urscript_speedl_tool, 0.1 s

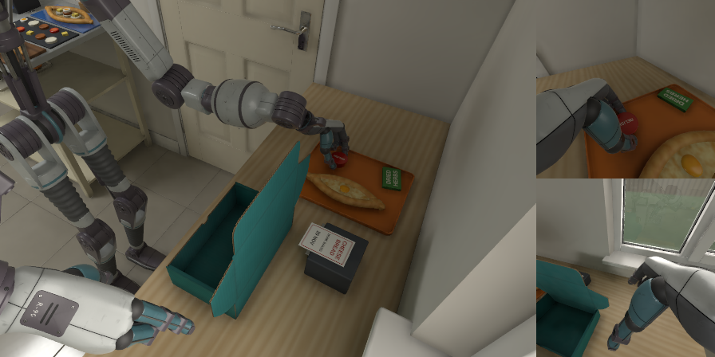R -156 462 193, 19 89 42, 89 3 -46, 83, tips 21 -14 152, 22 125 154, 8 54 93. L 242 759 794, 37 88 -31, -64 0 -77, 32, tips 23 -21 153, 22 -93 155, 8 -54 93. Base. Camera 783, 2 74 68, 100 -3 0

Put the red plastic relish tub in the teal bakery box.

speedl(in_tool([0.000, 0.000, 0.000, 0.00, 0.00, 0.00]), a=5) # right
rq_move(77) # right
set_thumb([0.000, 0.000, 0.000]) # right
set_index([0.000, 0.000, 0.000]) # right
set_middle([0.000, 0.000, 0.000]) # right
speedl(in_tool([0.000, 0.000, 0.000, 0.00, 0.00, 0.00]), a=5) # left
rq_move(220) # left
set_thumb([0.000, 0.000, 0.000]) # left
set_index([0.000, 0.000, 0.000]) # left
set_middle([-0.005, 0.000, -0.011]) # left
set_base([0.000, 0.000, 0.00])
